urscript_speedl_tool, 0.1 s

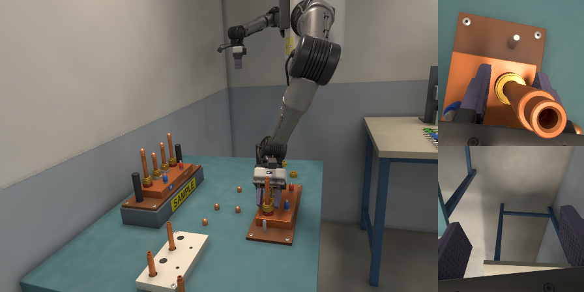R 102 91 1741, 0 100 0, 7 0 100, 94. L 112 446 811, -21 77 -61, -95 0 32, 41. Base. Camera 519, -2 30 95, 100 8 0

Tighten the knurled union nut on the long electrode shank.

speedl(in_tool([0.000, 0.000, 0.000, 0.00, 0.00, 0.00]), a=5) # right
rq_move(0) # right
speedl(in_tool([0.003, -0.001, 0.001, 1.38, 0.05, -1.65]), a=5) # left
rq_move(143) # left
set_base([0.000, 0.000, 0.00])
